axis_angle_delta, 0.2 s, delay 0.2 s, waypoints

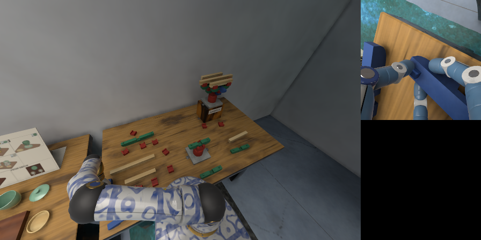R 302 423 32, -56 10 -82, 81 -14 -57, 23, tips 0 -18 146, 18 10 146, -18 10 146. Base. Head -24 45. Camera 14 118 802, 65 -29 -70, -41 -91 0

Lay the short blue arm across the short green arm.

position: 0.5 -1.3 4.0; rotation: -0.18 -0.97 -0.16 0.1; gripper: 0.7; thumb: 0.0 0.4 -0.1; index: -0.8 -0.3 -0.3; middle: 0.7 -0.3 -0.3
base: 0.0 0.0 0.0
